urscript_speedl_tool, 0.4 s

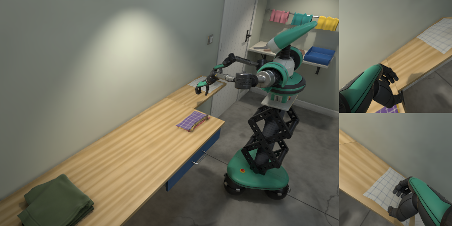R 425 940 1981, -5 100 -7, -82 0 57, 36, tips 15 21 124, 21 73 125, 4 72 125, -12 73 121, -27 75 109. L 271 930 1672, 5 100 5, 77 -1 -64, 37, tips 15 -21 125, 21 -72 125, 4 -73 125, -13 -73 122, -28 -75 109. Base. Camera 1924, 1 56 83, 100 -1 0

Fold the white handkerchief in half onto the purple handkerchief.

speedl(in_tool([-0.155, 0.089, 0.018, 0.01, 0.00, 0.05]), a=5) # right
rq_move(158) # right
set_thumb([0.000, 0.000, 0.000]) # right
set_index([0.000, 0.000, 0.000]) # right
set_middle([0.000, 0.000, 0.000]) # right
set_ring([0.000, 0.000, 0.000]) # right
set_little([0.000, 0.000, 0.000]) # right
speedl(in_tool([0.000, 0.000, 0.000, 0.00, 0.00, 0.00]), a=5) # left
rq_move(157) # left
set_thumb([0.000, 0.000, 0.000]) # left
set_index([0.000, 0.000, 0.000]) # left
set_middle([0.000, 0.000, 0.000]) # left
set_ring([0.000, 0.000, 0.000]) # left
set_little([0.000, 0.000, 0.000]) # left
set_base([0.000, 0.000, 0.000])
